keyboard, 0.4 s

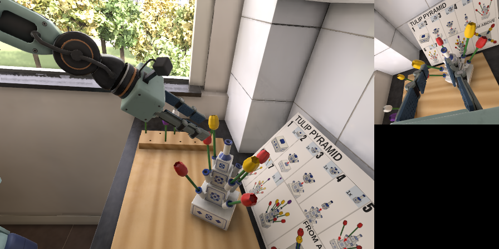R 45 249 425, 78 58 25, 13 24 -96, 44. Base. Camera 1468, 4 51 86, 100 -8 0

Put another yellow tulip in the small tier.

> a17 f11 w51 k2 q5 l4
